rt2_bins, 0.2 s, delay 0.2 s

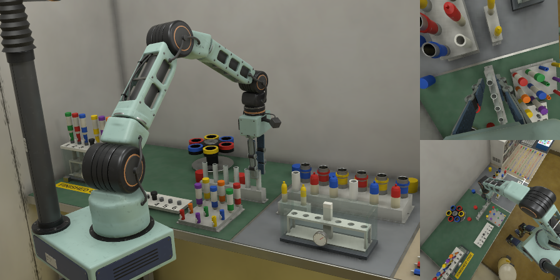R 596 110 967, 0 0 -100, -96 -28 0, 32. Base. Camera -589 -1055 1640, 62 72 -32, 74 -67 -7

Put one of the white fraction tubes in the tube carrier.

0 128 128 128 128 128 128 231 128 128 128
